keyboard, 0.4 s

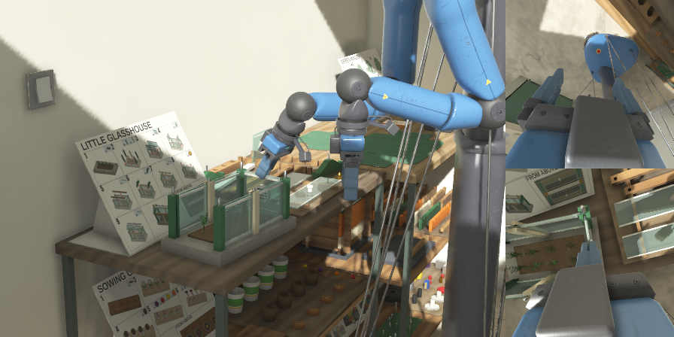R 30 592 2014, -42 86 30, 58 -1 82, 3. L 215 518 1655, 0 100 0, 8 0 100, 94. Base. Camera 734, 0 28 96, 100 -1 0

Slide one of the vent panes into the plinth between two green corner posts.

R> r1 z13
